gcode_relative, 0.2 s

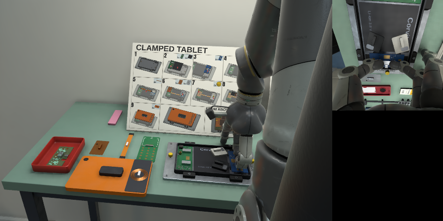R 403 -196 24, 0 0 -100, 89 -45 0, 12, tips 0 -21 159, 30 96 176, 0 14 161, -30 106 172. Base. Camera -76 219 476, 82 -33 -46, -37 -93 2

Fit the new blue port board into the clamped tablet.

G91 G1 X0.3 Y0.8 Z-7.0 A0.0 B0.0 C0.0 S0.0
